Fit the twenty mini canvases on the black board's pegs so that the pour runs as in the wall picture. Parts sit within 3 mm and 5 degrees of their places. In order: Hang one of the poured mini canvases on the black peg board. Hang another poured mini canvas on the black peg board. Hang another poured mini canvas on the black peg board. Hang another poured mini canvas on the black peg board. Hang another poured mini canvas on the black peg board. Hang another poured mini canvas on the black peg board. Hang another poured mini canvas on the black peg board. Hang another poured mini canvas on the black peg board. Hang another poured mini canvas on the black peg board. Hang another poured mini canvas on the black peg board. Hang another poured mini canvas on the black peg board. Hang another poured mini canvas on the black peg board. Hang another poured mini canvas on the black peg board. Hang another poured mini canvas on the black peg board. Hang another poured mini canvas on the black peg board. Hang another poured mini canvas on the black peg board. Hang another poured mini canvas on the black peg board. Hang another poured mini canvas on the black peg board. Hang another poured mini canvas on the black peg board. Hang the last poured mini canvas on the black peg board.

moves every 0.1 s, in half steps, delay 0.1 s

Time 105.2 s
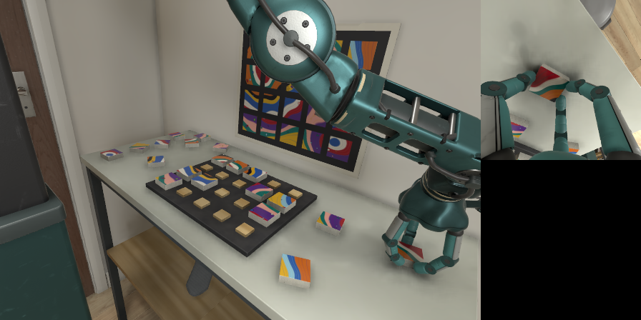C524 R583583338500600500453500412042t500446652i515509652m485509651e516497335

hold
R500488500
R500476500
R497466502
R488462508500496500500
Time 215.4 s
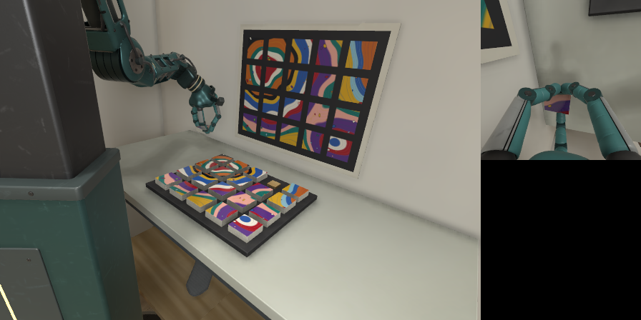C524 R476570472514598515405518473033t500491652i508504653m450529653e436510397

R531522418500506500500
R520536443498504500500
R511536470
R504526491
R500514500
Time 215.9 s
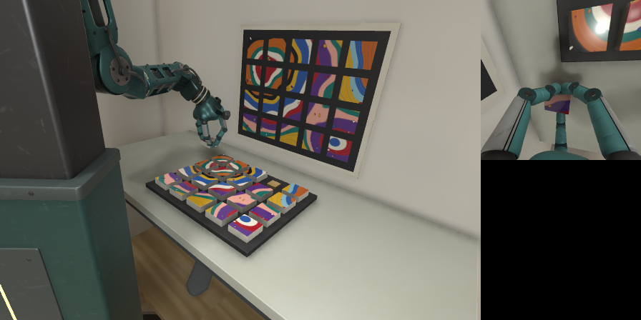C524 R482576456515598514404518477033t500491652i508504653m450529653e434514382

hold
hold
hold
R500508500
R500518502
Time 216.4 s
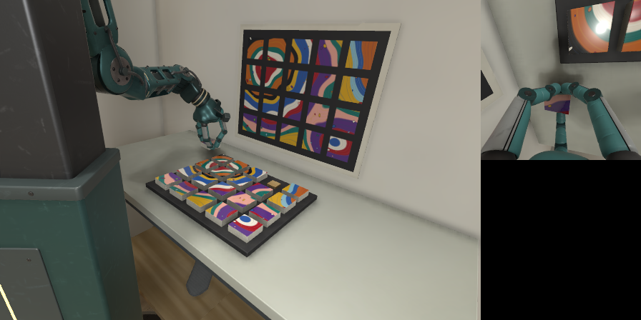C524 R482578456515598514404518477033t500491652i508504653m450529653e434514382

R500522502
R500520500
R500516500502500498500
R502512500
R500508500
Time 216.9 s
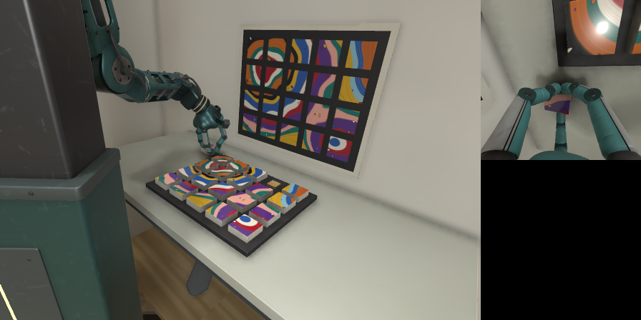C524 R482583456516598515404519477033t500491652i508504653m450529653e434514383

R500502500
hold
hold
Rt500493500i506503500m492504500
Rt500493499m490506500
Rt500493499m488507499
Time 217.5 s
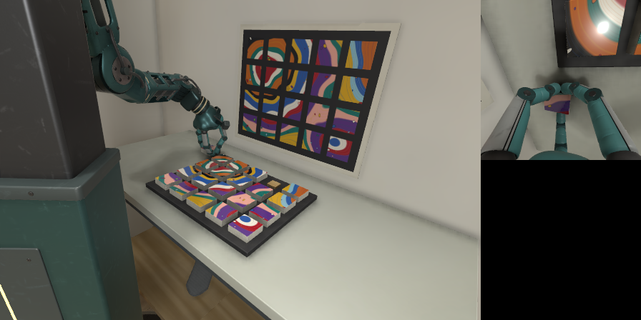C524 R482583456516598515404519477038t500489652i509505652m448530654e434514383

Rt500495500i505503501
Rt500499501i502501500m499500499
Rm503499500
hold
Rt500501500
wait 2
R500488500
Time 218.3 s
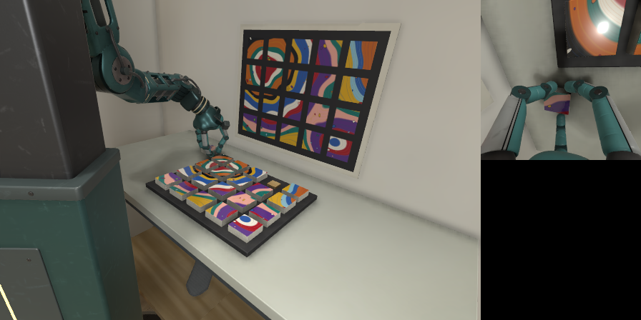C524 R482583456516598515404519477050t500484652i514508652m441534653e434514383

R500476500500502502500
R501466504499508504500
R502462513497516508500
R505470527494534513500
R507482540491550519500
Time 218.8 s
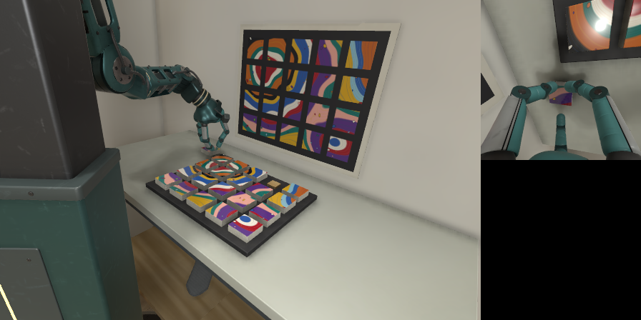C524 R482577457514598513403516483050t500484652i514508652m441534653e435513385

R508496544488556520500
R508502538487550518500
R506504525490536512500
R502504513495520507500
hold
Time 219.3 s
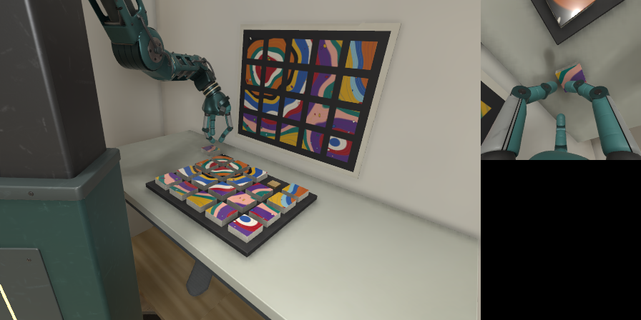C524 R484575466501600501403501525050t500484652i514508652m441534653e444503409

hold
hold
hold
hold
hold
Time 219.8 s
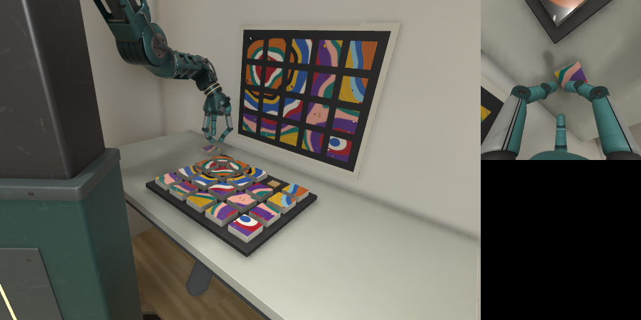C524 R483576466500600500404500528050t500484652i514508652m441534653e445502411

Rt500487500i508505499m516491501
Ri513507502m518490501
Rt500489500i514508503m518490500
Ri515509503m516491499
Ri514508501m514492499
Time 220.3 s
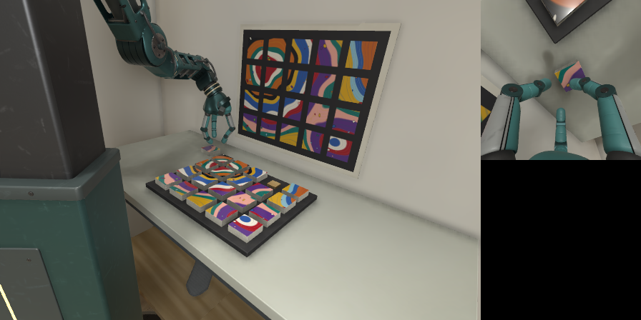C524 R483576466500600500404500528054t500472652i524514654m457525654e445502411

Ri513508500m513492499
Ri513507499
Ri513508499
Ri513507498
Ri511506498
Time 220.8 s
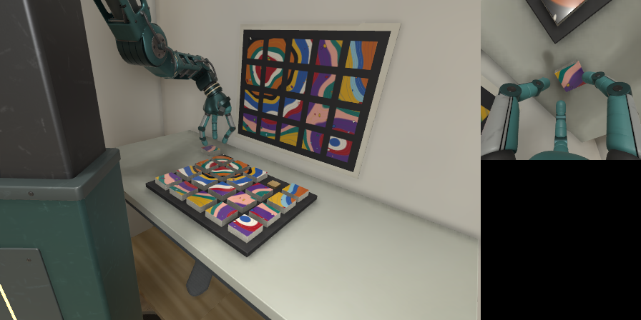C524 R483576466500600500404500528057t500471652i544525654m473515652e445502411

hold
hold
R500510502500504500500
R500520502500506500500
R500526502500504500500
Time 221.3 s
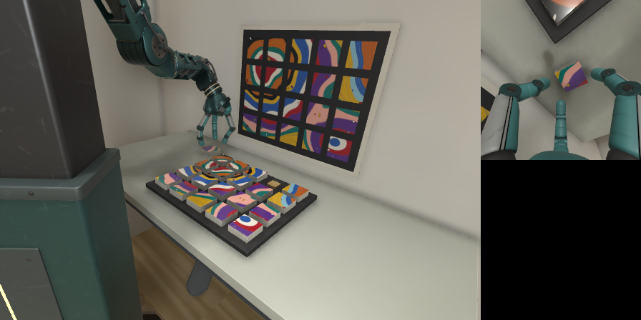C524 R483577467500600500404500529064t500471652i554531653m474515652e445502412

R500526502500502500500
R500522500500502500500
R500518500
hold
R500502500
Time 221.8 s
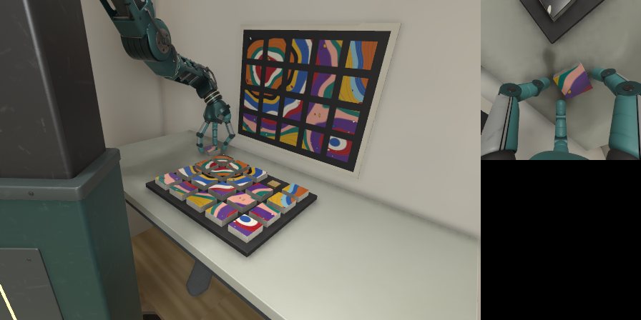C524 R483583467500600500405500531065t500471652i554531653m474515652e446499415

hold
hold
Rt500509500i487492500m507496500
hold
Rt500508500i487492500m507496500
Rt500504500i489494500m505497500
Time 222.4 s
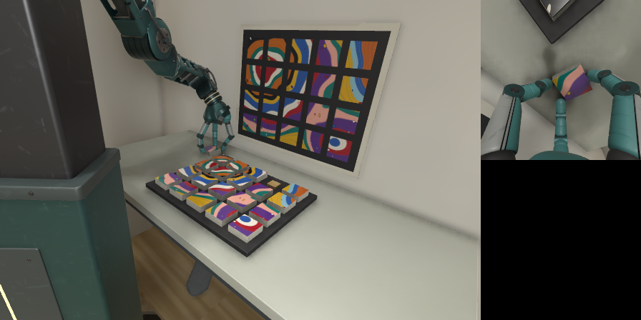C524 R483583467500600500405500531051t500477653i546527653m478513653e446499415

Rt500505499i487492498m507496499
Rt500507499m508495499
Rt500508498m509495498
Rt500509497m510494497
Rt500508496m510494495
Rt500506495m506496496
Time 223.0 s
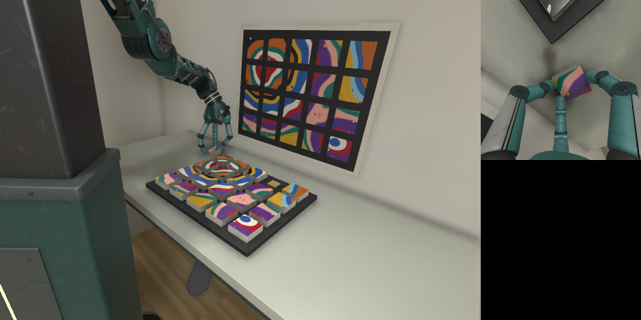C524 R483583467500600500405500531043t500481653i545526653m484509654e446499415

hold
hold
R500488500
R500476500
R503466496
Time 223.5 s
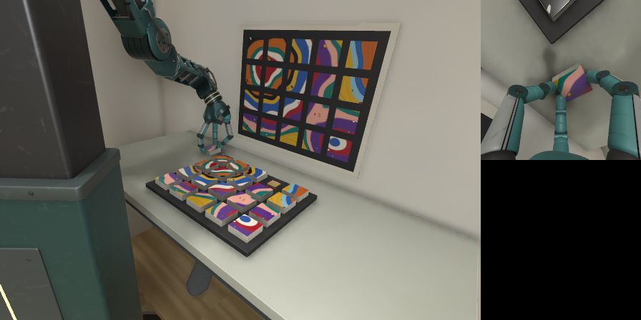C524 R483582467500600500405500531041t500483650i546527652m486508652e446499415

R508460487
R529454464500498500500
R549454440500496500500
R568470417500496500500
R576488404500494500500
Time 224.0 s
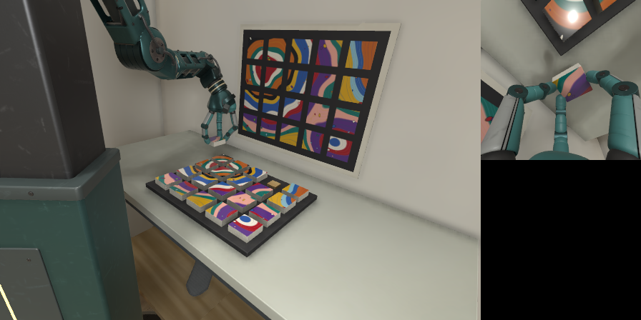C524 R489571460500600500405500530041t500483650i546527652m486508652e446505405

R581498399500494500500
R581498401500494500500
R581500401498494500500
R581500401498494498500
R581500401
